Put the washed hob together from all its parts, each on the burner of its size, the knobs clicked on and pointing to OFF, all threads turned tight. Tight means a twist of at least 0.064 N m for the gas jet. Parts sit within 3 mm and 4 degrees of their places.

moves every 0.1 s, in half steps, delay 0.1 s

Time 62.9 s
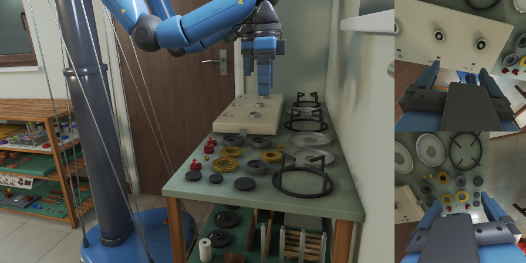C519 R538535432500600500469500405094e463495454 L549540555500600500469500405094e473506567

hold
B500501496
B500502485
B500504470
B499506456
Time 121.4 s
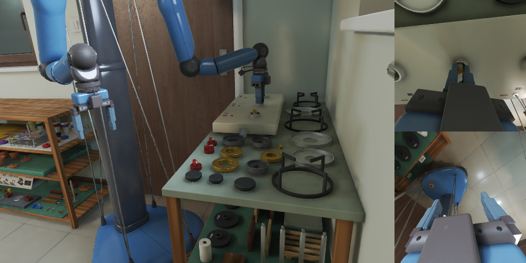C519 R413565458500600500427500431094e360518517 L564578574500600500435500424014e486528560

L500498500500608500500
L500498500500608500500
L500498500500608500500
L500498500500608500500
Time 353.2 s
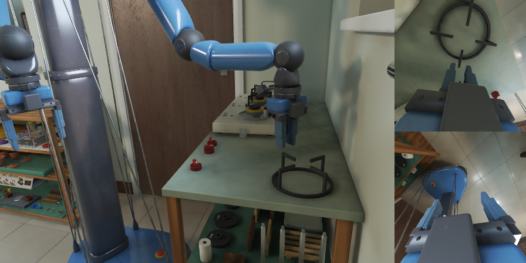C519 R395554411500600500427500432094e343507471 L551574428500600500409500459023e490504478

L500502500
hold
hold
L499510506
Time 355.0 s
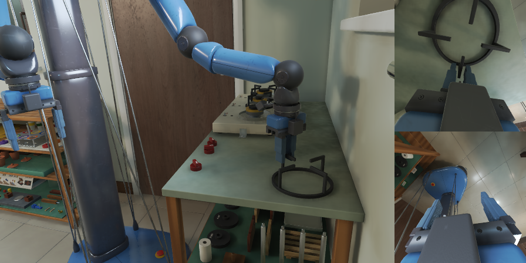C519 R395554411500600500427500432094e343507471 L551584429500600500409500459013e492503478

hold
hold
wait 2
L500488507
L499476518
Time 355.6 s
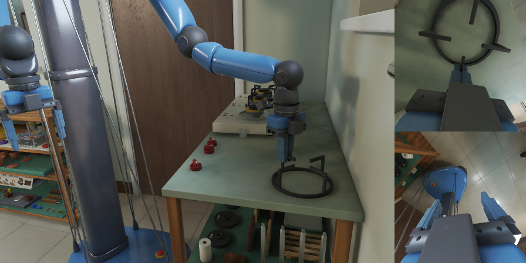C519 R395554411500600500427500432094e343507471 L551584429500600500409500459005e492503478

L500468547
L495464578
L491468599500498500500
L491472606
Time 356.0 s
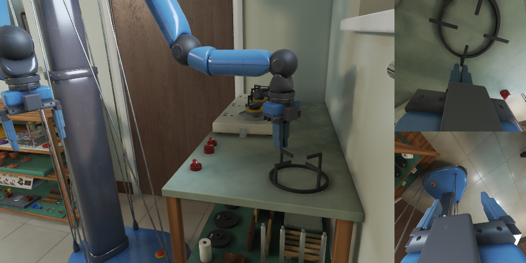C519 R395554411500600500427500432094e343507471 L550577442500600500409500459007e486508486

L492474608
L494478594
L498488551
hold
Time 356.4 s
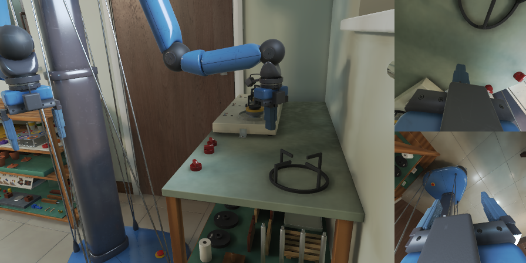C519 R395554412500600500427500432094e343507471 L549572463500600500409500458000e477514497

hold
L501500487500500500500
L503498473500502500524
L504498452
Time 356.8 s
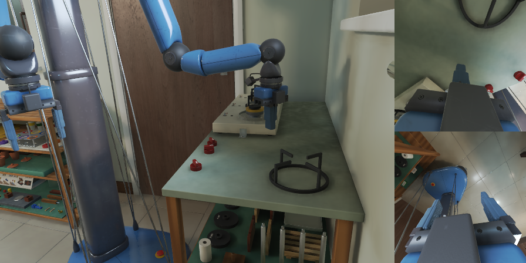C519 R395554411500600500427500432094e343507471 L549572461500600500409500458000e477514498

L506500431500504500500
L510500416
L508500412500504500500
L507504425
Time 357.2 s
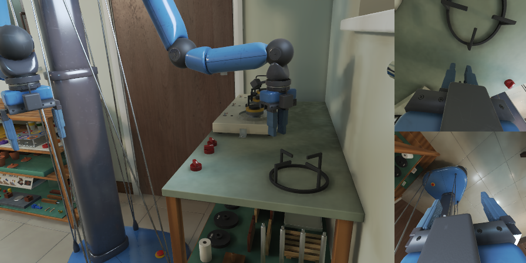C519 R395554411500600500427500432094e343507471 L551572446500600500408500460024e483511491

L504508445500502500500
L503512468
L502512486
L500508497
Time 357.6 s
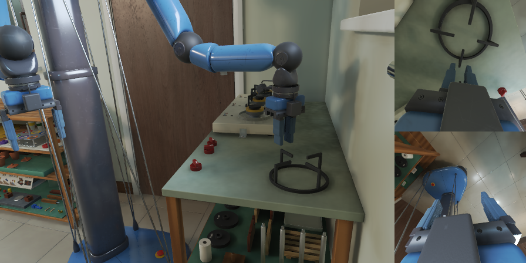C519 R395554411500600500427500432094e343507471 L552574435500600501408500462024e488507483

hold
hold
L500510500499504498500
L500524500497506500500
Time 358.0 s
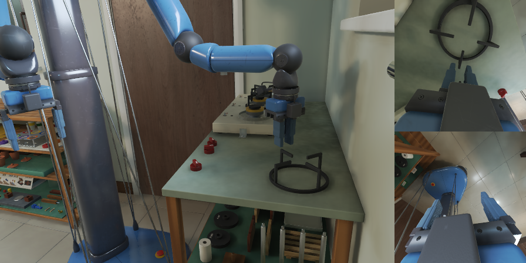C519 R395554411500600500427500432094e343507471 L552575435500600500407500462024e489506482

L498532501
L500532500
L500530500
L500524500
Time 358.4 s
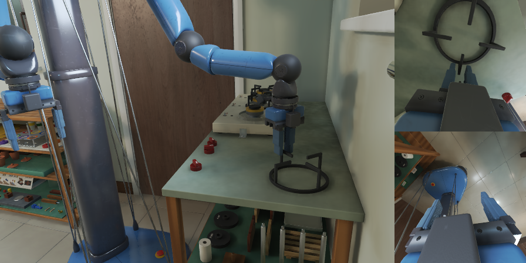C519 R395554411500600500427500432094e343507471 L552582435500600499407500464024e489506482

L500512500
hold
L498500501
L498500501500500500476
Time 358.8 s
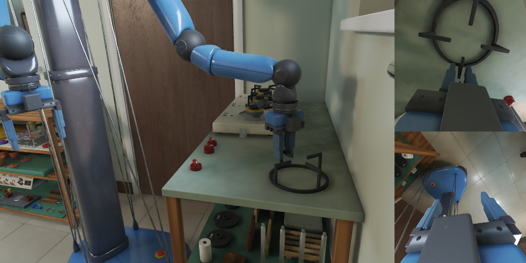C519 R395554411500600500427500432094e343507471 L552584435500600499407500464024e490505482

hold
hold
hold
hold
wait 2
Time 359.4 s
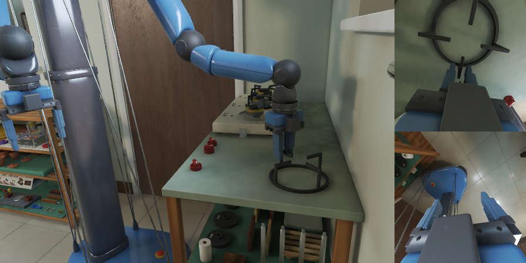C519 R395554411500600500427500432094e343507471 L552585435500600499407500464012e490505482

hold
hold
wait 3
L500488507
L499476518502500499500
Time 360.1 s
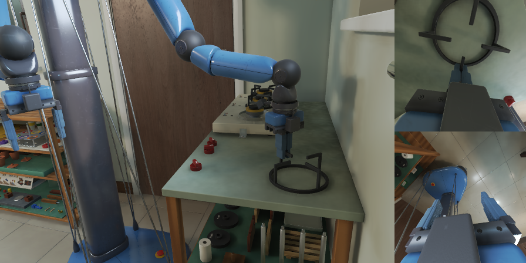C519 R395554411500600500427500432094e343507471 L552585435500600499407500464005e490505482

L498468544
L496464572
L493466592500498500500
L492468600500496500500
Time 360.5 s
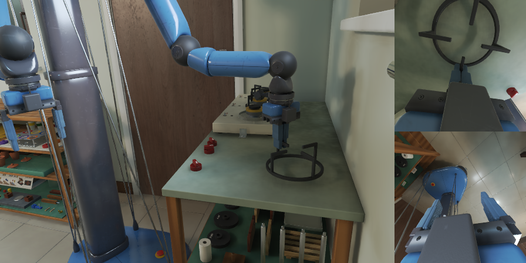C519 R395554411500600500427500432094e343507471 L551579444500600500407500464005e485510488

L493470602
L493470602500498500500
L493468602500498500500
L493468602499496498500
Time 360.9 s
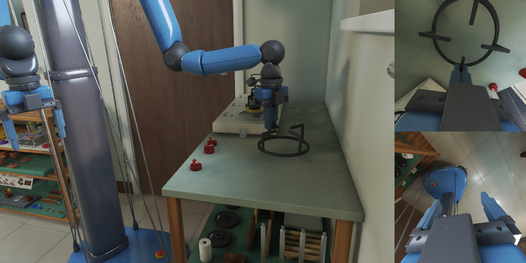C519 R395554411500600500427500432094e343507471 L549572467500600500407500462005e476515499

L493468602
L493470602500498500500
L493470602
L493470602500498500500
